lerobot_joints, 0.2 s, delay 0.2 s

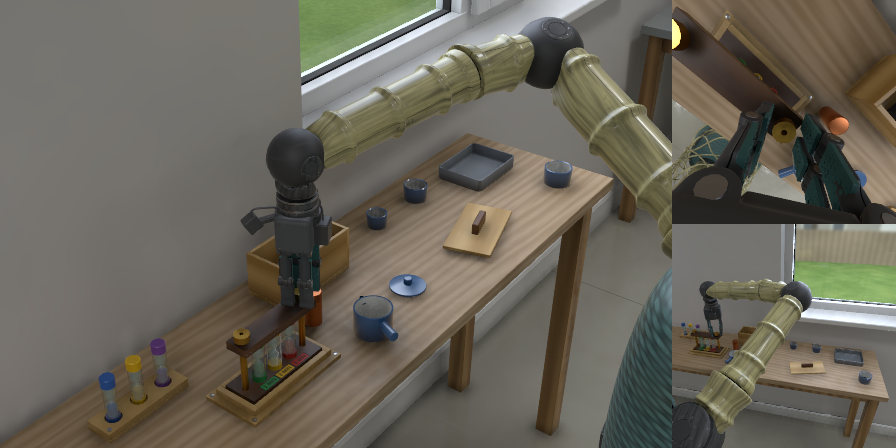R joints 118 29 72 102 113 81 48, 705 -17 138, 0 0 -100, 34 -94 0, 35. Torso joints 412. Camera 11 980 1001, 45 -72 -52, -85 -53 -1
{"j1.pos": 117.6, "j2.pos": 29.2, "j3.pos": 71.6, "j4.pos": 102.5, "j5.pos": 112.6, "j6.pos": 81.4, "j7.pos": 47.9, "grip.pos": 31, "t1.pos": 412.0}

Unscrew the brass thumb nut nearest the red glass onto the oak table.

{"j1.pos": 122.2, "j2.pos": 27.8, "j3.pos": 65.8, "j4.pos": 102.7, "j5.pos": 116.0, "j6.pos": 77.0, "j7.pos": 95.0, "grip.pos": 31, "t1.pos": 411.7}
